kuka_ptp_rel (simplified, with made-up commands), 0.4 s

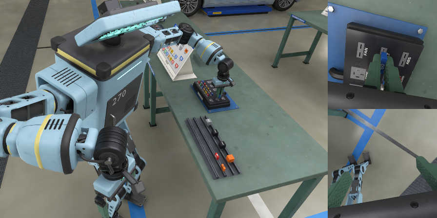R joints -2 114 20 114 112 -83 30, 372 -425 332, 0 0 -100, 0 -100 0, 110. L joints 84 80 -92 91 86 -69 -34, 394 546 84, 0 0 -100, -71 -70 0, 8. Torso joints 491. Base. Camera 633 -694 952, -34 69 -64, 88 47 4

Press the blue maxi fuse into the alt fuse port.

R: PTP_REL {A1 -0.50, A2 0.23, A3 0.08, A4 -0.10, A5 0.06, A6 0.27, A7 0.00}
L: PTP_REL {A1 2.74, A2 -0.81, A3 -5.17, A4 -0.95, A5 0.60, A6 2.31, A7 -0.04}
L: GRIP(0.1)
